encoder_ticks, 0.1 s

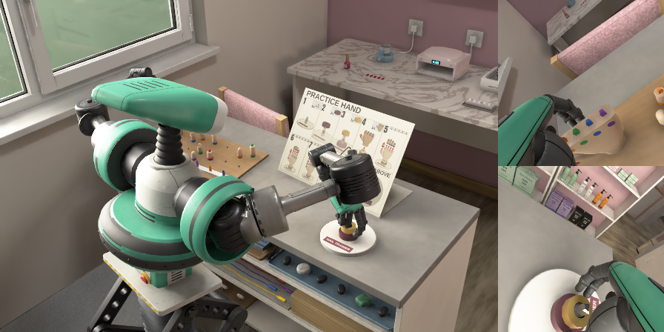R joints 116 33 -120 101 -92 101 -23, 479 -207 48, 0 2 -100, -9 -100 -2, 52, tips 15 13 124, 24 80 125, 6 80 125, -10 40 66, -22 39 59. L joints 83 87 -74 60 97 -55 -17, 478 696 100, -1 2 -100, -98 -22 1, 59, tips 14 -10 124, 24 -83 125, 6 -84 125, -10 -40 66, -21 -39 59. Torso joints 238. Base. Camera -523 -998 1037, 54 66 -52, 75 -65 -5
3366,2424,677,3192,1002,3199,1790,52,15,13,124,24,80,125,6,80,125,-10,40,66,-22,39,59,2993,3033,1205,2732,3157,1420,1856,59,14,-10,124,24,-83,125,6,-84,125,-10,-40,66,-21,-39,59,238,0,0,2048

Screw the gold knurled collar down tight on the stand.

3408,2485,647,3324,847,3112,1584,52,15,13,124,24,81,125,6,80,125,-10,40,66,-21,39,60,2993,3033,1204,2733,3156,1421,1857,59,15,-10,124,24,-83,125,6,-84,125,-10,-40,66,-21,-39,59,238,0,0,2048
